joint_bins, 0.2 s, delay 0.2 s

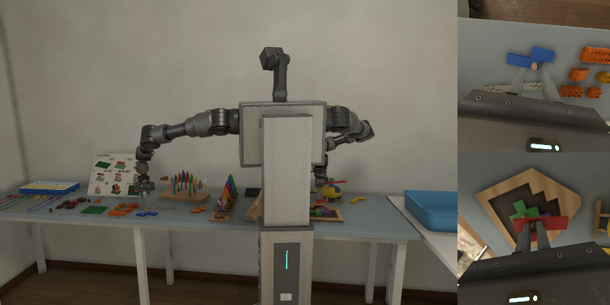R joints 73 43 -111 126 -70 -29 98, 338 -273 839, 0 0 -100, 96 -29 0, 13. L joints 59 71 -94 55 -57 10 59, 374 714 811, 0 0 -100, 32 95 0, 33. Torso joints 813. Base. Camera -1293 215 1450, 98 1 -21, 0 -100 -2

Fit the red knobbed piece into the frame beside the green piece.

122 114 122 126 128 119 127 1 128 128 128 129 128 127 129 77 129 128 128 128
